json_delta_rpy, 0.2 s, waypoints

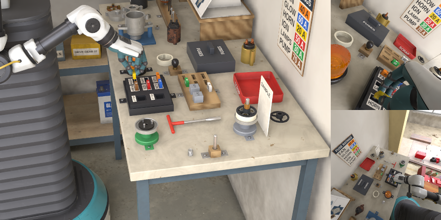R 377 -267 75, 8 2 -100, 99 -6 8, 2, tips 15 39 123, 24 56 125, 6 56 125, -10 42 56, -22 41 51. Base. Camera 145 -1679 895, 19 80 -56, 97 -24 -1

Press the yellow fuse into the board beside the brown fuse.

{"arm": {"position": {"x": 0.8, "y": 0.4, "z": -0.1}, "rotation": {"roll": 0.1, "pitch": 0.1, "yaw": 0.0}, "grip": 0.00, "thumb": {"thumb_x": 9.4, "thumb_y": 48.3, "thumb_z": -35.8}, "index": {"index_x": -6.8, "index_y": -28.8, "index_z": -16.1}, "middle": {"middle_x": -1.5, "middle_y": -26.0, "middle_z": -17.1}, "ring": {"ring_x": -0.2, "ring_y": 0.3, "ring_z": -0.2}, "little": {"little_x": 0.5, "little_y": 0.0, "little_z": -0.2}}, "base": {"forward": 0.0, "left": -0.4, "turn_left": 0.0}}
